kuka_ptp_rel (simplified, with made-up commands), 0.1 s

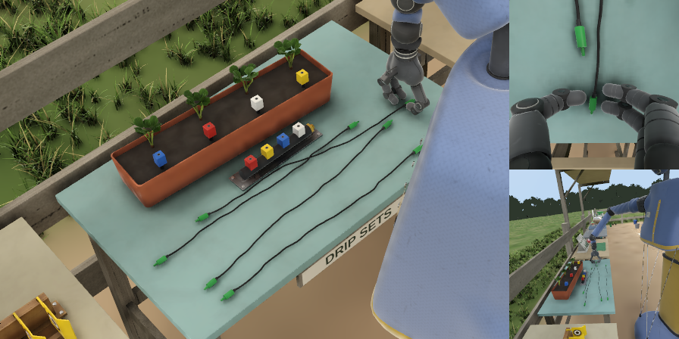R joints 77 77 -119 95 -48 -8 126, 525 -685 11, 0 -2 -100, 94 -33 1, 24, tips 0 -24 159, 15 22 160, -15 23 161. Torso joints 911. Base. Camera -219 844 1622, 44 -52 -73, -82 -56 -10

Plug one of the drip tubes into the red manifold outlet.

PTP_REL {A1 -0.28, A2 -0.02, A3 -0.05, A4 -0.16, A5 0.33, A6 0.02, A7 -0.13}
GRIP(24.1)
